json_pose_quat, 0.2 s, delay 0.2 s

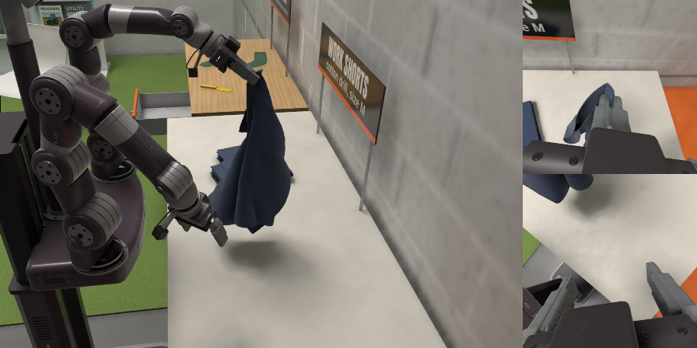R 311 -190 1103, 27 32 -91, 76 -65 0, 94. L 466 85 1382, 77 -15 -62, -20 -98 -1, 4. Base. Camera 289 -1103 1857, 14 83 -54, 99 -16 2
{"right": {"position": [0.311, -0.190, 1.103], "rotation": [0.091, -0.886, -0.411, -0.195], "gripper": 0.094}, "left": {"position": [0.466, 0.085, 1.382], "rotation": [0.041, 0.895, -0.090, 0.435], "gripper": 0.004}, "base": [0.000, 0.000, 0.000]}

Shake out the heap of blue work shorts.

{"left": {"position": [0.466, 0.085, 1.383], "rotation": [0.041, 0.895, -0.090, 0.436], "gripper": 0.006}}
